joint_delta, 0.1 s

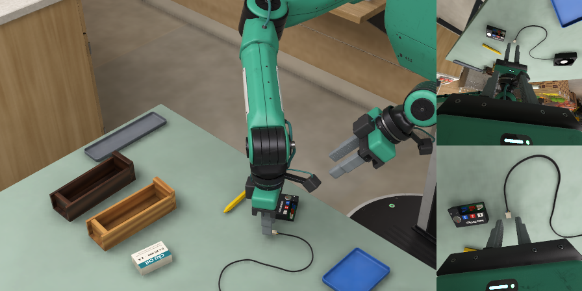R joints 92 1 -107 56 -78 78 -74, 700 50 27, -1 0 -100, 78 62 -1, 25. L joints 91 54 -85 120 -106 53 -153, 600 133 191, 50 -50 -71, 70 71 0, 40. Torso joints 605. Camera 1359 808 1032, -46 -64 -62, -80 61 -4

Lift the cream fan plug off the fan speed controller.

R499500498502498497511499
